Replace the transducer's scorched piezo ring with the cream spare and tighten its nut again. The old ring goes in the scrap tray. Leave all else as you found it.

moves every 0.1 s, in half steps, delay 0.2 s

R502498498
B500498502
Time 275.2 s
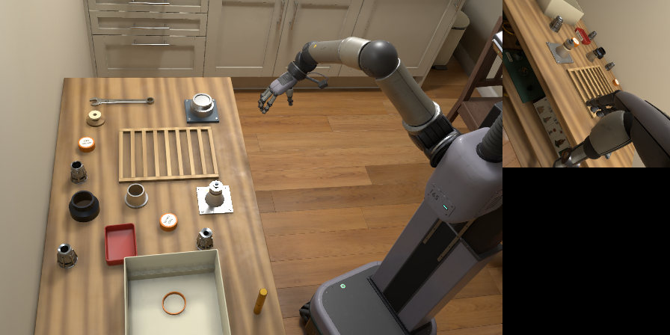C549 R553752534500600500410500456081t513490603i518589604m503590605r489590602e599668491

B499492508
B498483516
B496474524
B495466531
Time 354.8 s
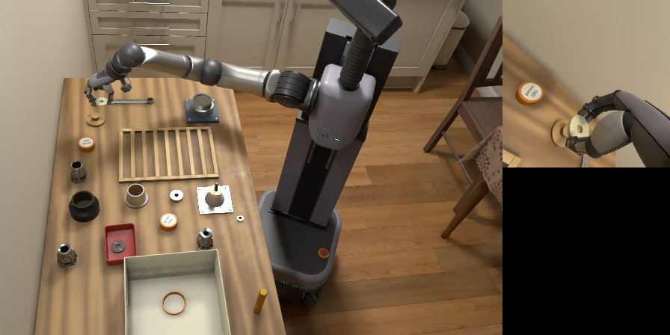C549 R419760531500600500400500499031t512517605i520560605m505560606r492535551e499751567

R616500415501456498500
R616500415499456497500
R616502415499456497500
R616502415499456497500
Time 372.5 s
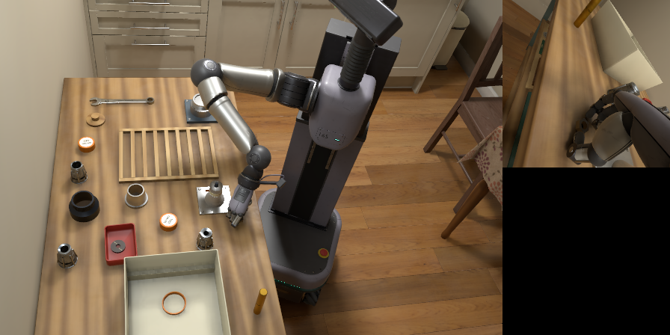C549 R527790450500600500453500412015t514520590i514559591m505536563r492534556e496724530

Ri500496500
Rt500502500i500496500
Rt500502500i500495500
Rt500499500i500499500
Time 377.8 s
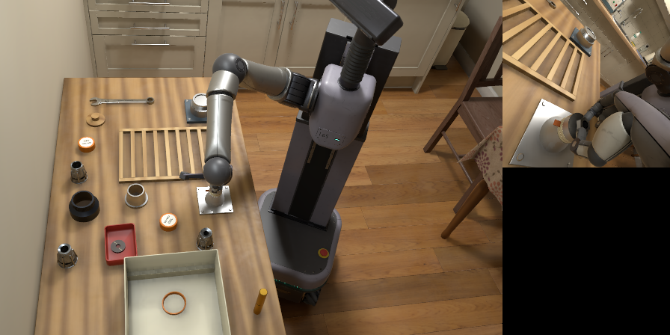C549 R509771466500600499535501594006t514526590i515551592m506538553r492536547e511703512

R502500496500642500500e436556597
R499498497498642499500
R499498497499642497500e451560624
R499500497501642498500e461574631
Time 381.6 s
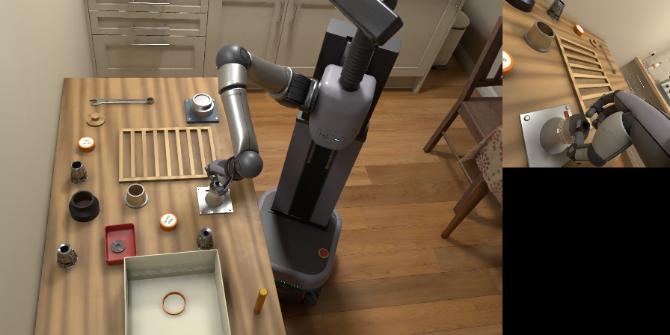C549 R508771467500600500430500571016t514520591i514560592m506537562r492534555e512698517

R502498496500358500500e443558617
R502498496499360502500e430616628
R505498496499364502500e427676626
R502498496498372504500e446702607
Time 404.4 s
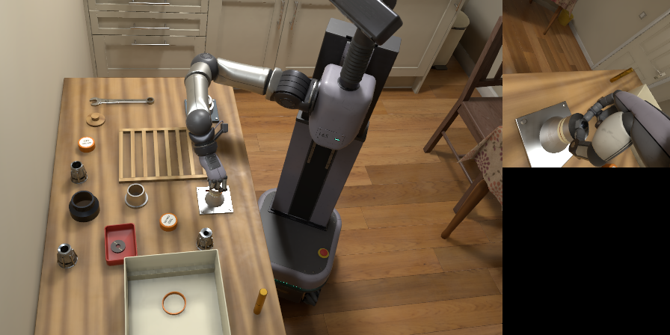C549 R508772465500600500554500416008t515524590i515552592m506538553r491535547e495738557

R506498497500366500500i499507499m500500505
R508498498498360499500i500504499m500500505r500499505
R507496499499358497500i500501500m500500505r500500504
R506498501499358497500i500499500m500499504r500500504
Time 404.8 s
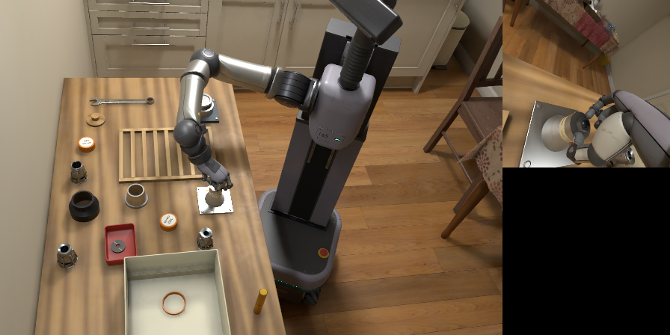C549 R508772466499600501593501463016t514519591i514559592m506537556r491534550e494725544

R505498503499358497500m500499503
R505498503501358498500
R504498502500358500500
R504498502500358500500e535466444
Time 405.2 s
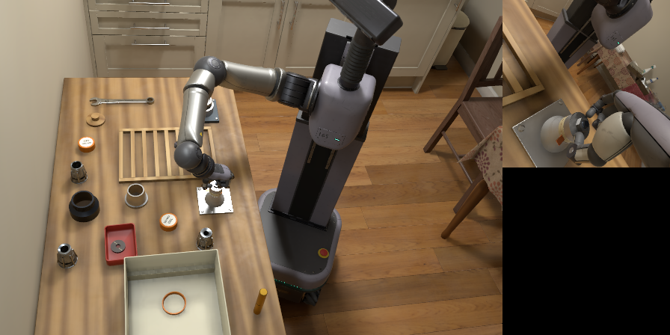C549 R509772466500600500589500545016t513519591i514560591m506536561r491534555e498718524

R501498503500358500500e545442459
R501498503500358500500e555418473
R500496504502358501500e560410489
R497496505502358501500e543426512
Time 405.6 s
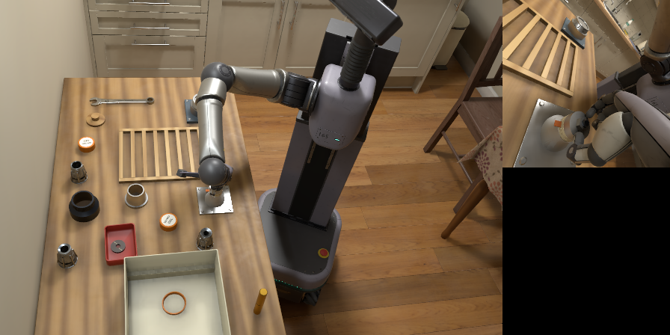C549 R509772466500600499526501596016t513519591i514559591m506536562r491534555e504712514

R497496505503358499500
R498498504503358499500
R500498500501358498500
R501498498500358500500e460512590
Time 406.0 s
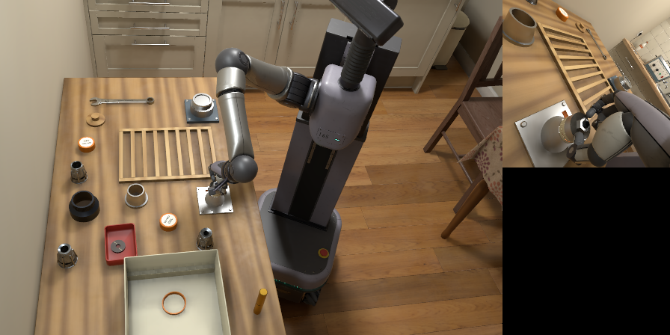C549 R508772466500600500455500589016t513519591i514559591m506536562r491534555e512699514

R501498498500358500500
R501498498500358500500
R502498496500358500500e430612630
R505498496499362502500e428674629
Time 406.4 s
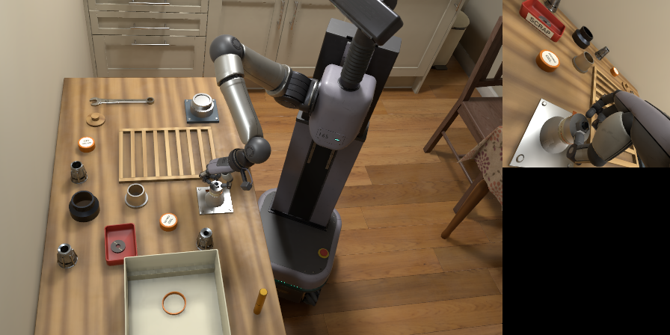C549 R508772467501600501401501516016t513519591i514559591m506536562r491534555e507700529

R502498496497372501500e446704612
R499498497496400503500
R498498499498430504500
R500500500499460502500
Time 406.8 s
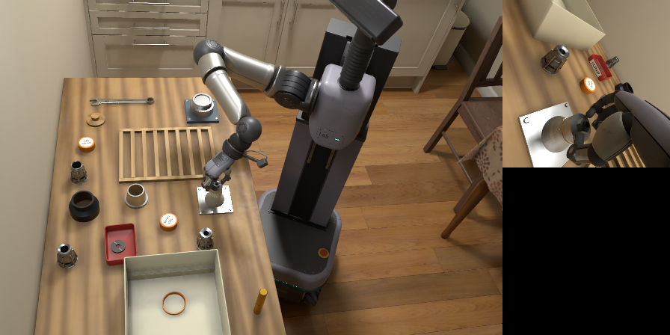C549 R508772466501600501421501439016t513519591i514559591m506536562r491534555e495723550

R500500500
hold
hold
hold
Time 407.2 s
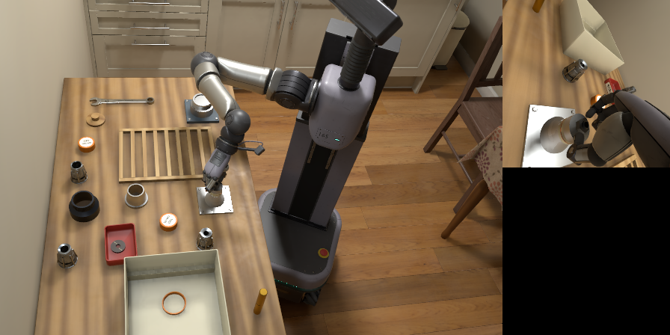C549 R508772466500600500444500417016t513519591i514559591m506536562r491534555e495737556

Rt501504500i500496500
Rt501505500i501495500
Ri501495500
Ri500495500
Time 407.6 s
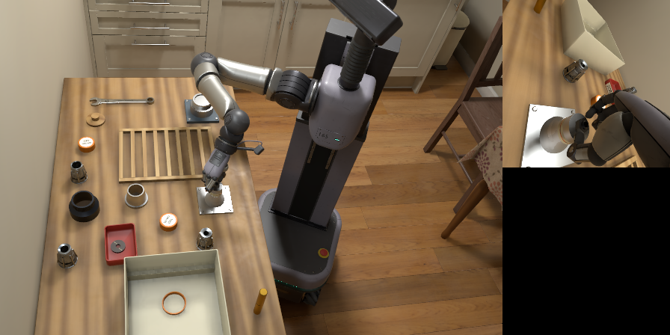C549 R507772466500600500445500417013t514521591i514557591m506536562r491534555e495738557

Ri500495500
Rt500497500i501495500
Ri501495500
Rt501505498i501495498r500500499
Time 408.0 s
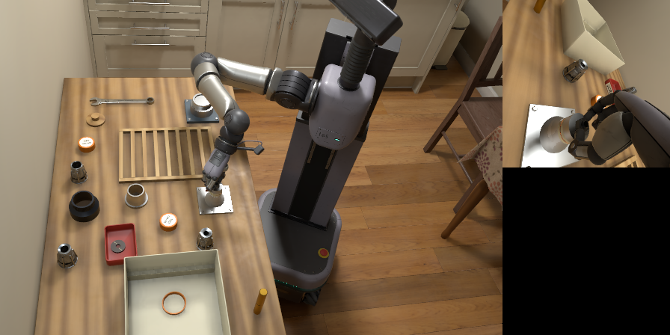C549 R507772466500600500445500417007t514524591i515551592m506536562r491534555e495738557

Rt501513495i502491494m500500498r500500497
Rt502517493i503487491m500500497
R504498500500502500500r500500498
R503498499502516501500t501516493i503484490m500500497r500500498
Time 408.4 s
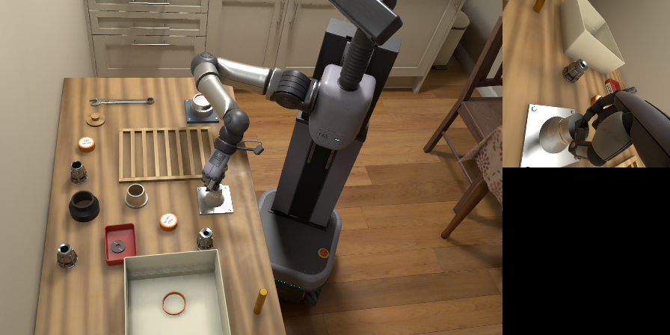C549 R507772466500600500445500417006t515525590i516550592m506536561r491534554e495738556

R503498499502536501500r500500498e496462478
R502500501502570501500m500500497r500500498
R504500502500600500500
R504500502499624502500t502515492m500500497r500501498
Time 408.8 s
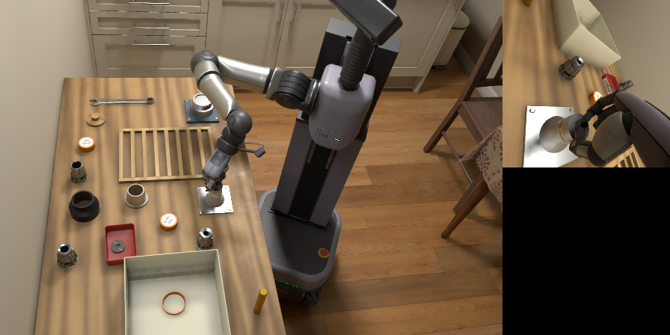C549 R507772466500600501434501425005t514525591i515550592m506536557r491534551e494735555

R504500502499638502500
R504500500501644503500
R505500498501646503500m500501499r500501498e557414378
R505500498501646503500e571414390
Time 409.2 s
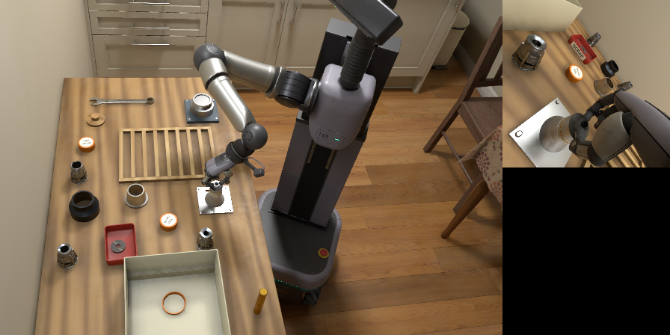C549 R508772467501600501401501487005t515525591i516550592m506536554r491535549e497717539

R505500498501648503500e575426404
R505498498498648504500
R504498497498648504500
R504498497499648502500
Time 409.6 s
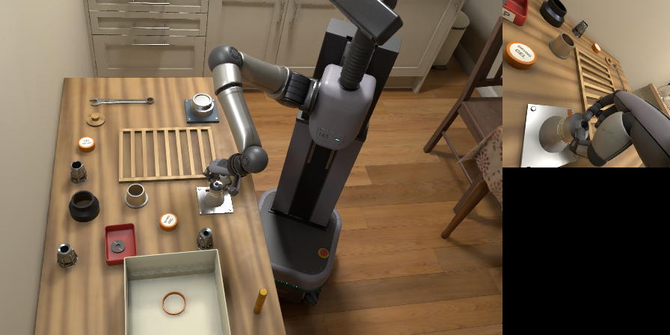C549 R508772467500600501425499567006t515525590i516550592m506537553r491536547e507703520

R504498497499646502500
R502498496499646502500
R502498496497646501500
R500498496497644501500
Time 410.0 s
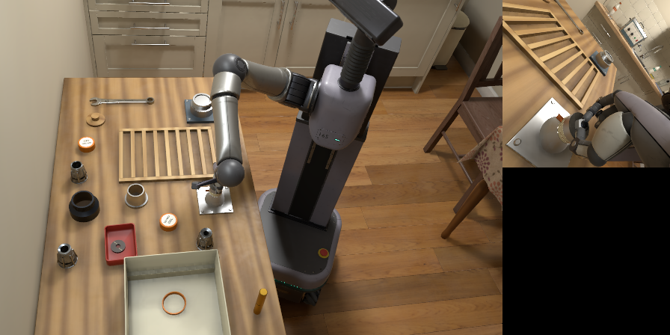C549 R509772467499600501502499600006t515525590i516550592m506537553r491536547e511703511

R500498496498638499500
R499496497500620500500e464518558
R499496497500598500500e460530565
R499496497500582500500e462534566
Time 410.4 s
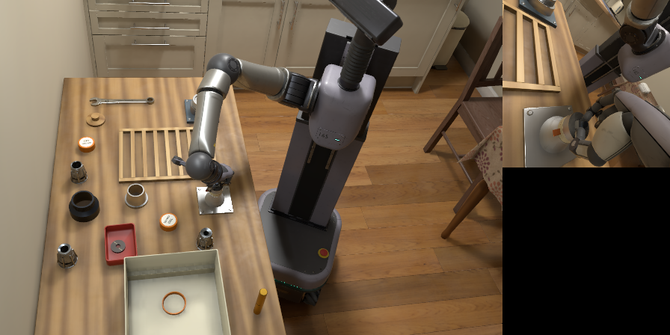C549 R509772466500600500575500566006t515525591i516550592m506537553r491536547e507706515

R499496497498574499500e467536566
R501496498497570501500e471534566
R501496498499570502500
R501496498499570502500
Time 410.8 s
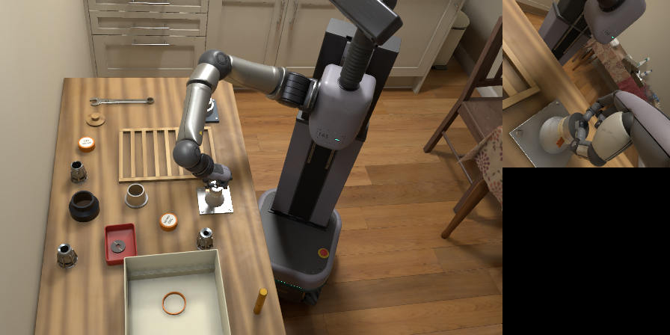C549 R509772466500600501598500522006t514525591i516550592m506537553r491536547e501711526

R501498498500568500500
R501498498498560499500e487526557
R501498498498550499500e487534550
R501498498500534500500
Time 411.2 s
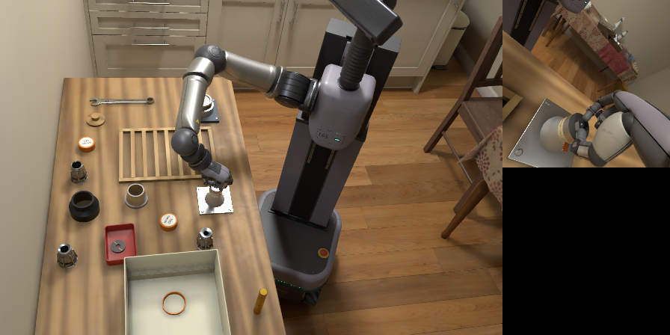C549 R509772466500600501598500482006t513525591i516550593m506537553r491536547e497715537

hold
hold
hold
hold
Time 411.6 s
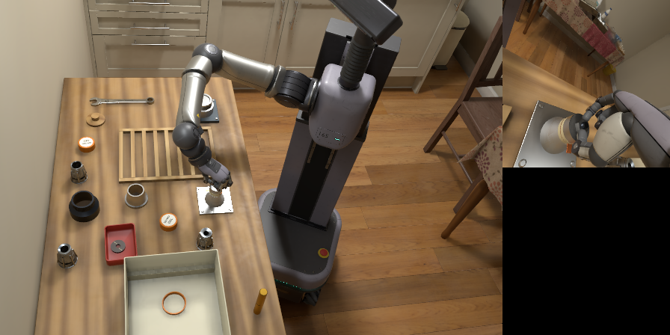C549 R509772466500600501593500464006t511525591i516551593m506537553r491536547e496719543

R501496498t505512494i502487492
R501494498t501504499i500495498
R499488497t500499500i501501500
R499480497t500498500i501502500
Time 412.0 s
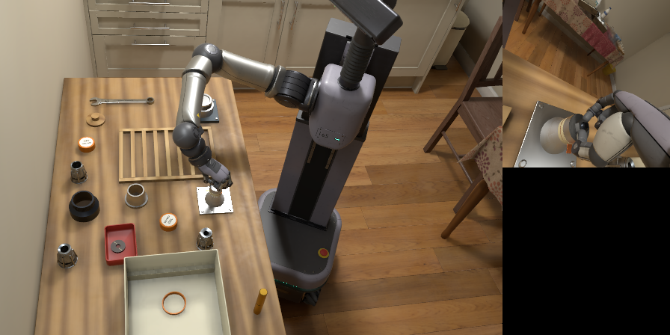C549 R509772466500600501593500464006t511525591i515551593m506537553r491536547e496720543

R501468498t499496501i500504500e500502500
R502456501t500493500i499509500m500500502r500499502e499504502
R504438502t500487500i498516499m500500505r500499504e501498503
R506422506t501485506i498521506m500499506r500498505e503492504
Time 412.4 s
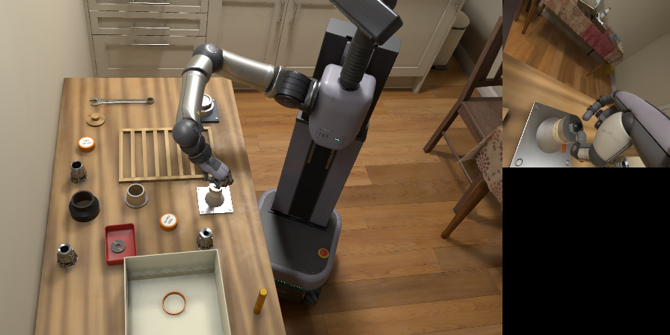C549 R508768465500600500593500464011t511522591i515554593m506537553r491536547e496719543

R513406514t501484511i498522512m500500505r500499505e501496510
R521402525t500480511i499519510m500500504r500500504e500504513
R526410532t502483506r500500503e498510520
R527428538t501490501i500505500e497516519
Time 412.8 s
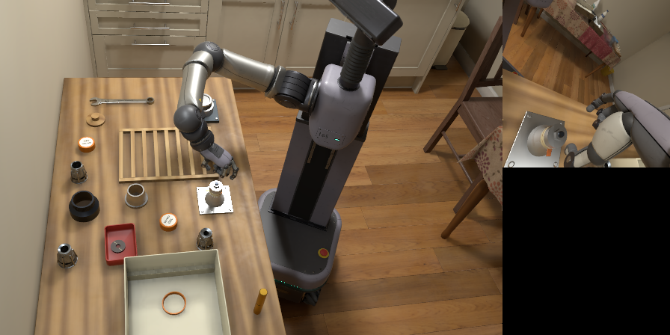C549 R509755466500600500593500464042t512504600i513581603m506537560r491534553e496719544

R526450532e496518516
R519468524t500499500
hold
hold
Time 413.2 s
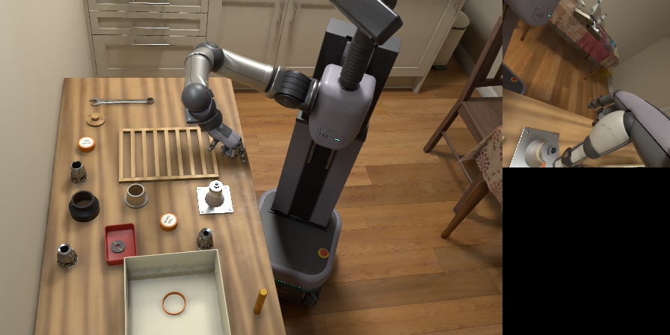C549 R514743472500600500593500464060t513490603i513588604m506537562r491534555e496721547

Rm500500501
R503498499
hold
hold
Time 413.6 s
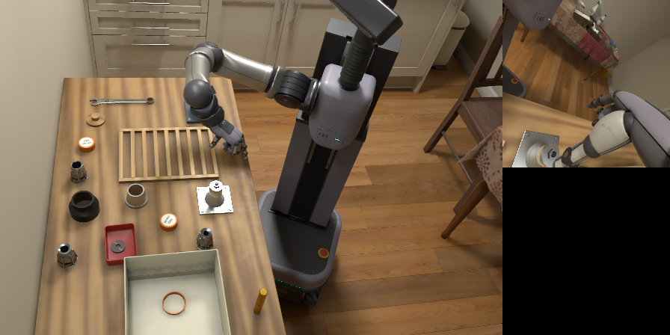C549 R514742473500600501593500464060t513490603i513589604m506537562r491534555e495722548

hold
hold
hold
hold
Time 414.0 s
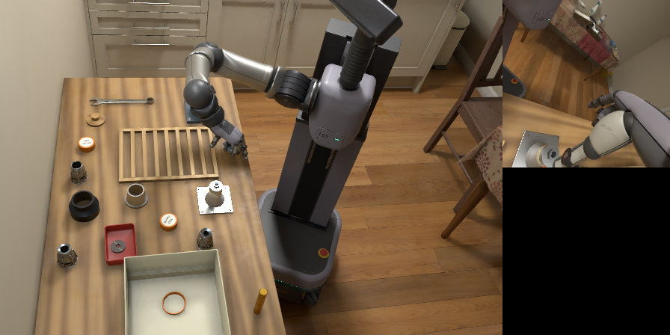C549 R514742473500600501593500464060t513490603i513589604m506537563r491534555e495722548

hold
hold
hold
hold
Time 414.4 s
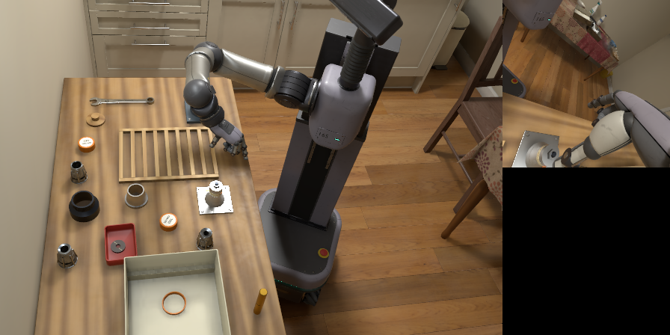C549 R514742473500600501593500464060t513490603i513589604m506537563r491534555e495722548

done
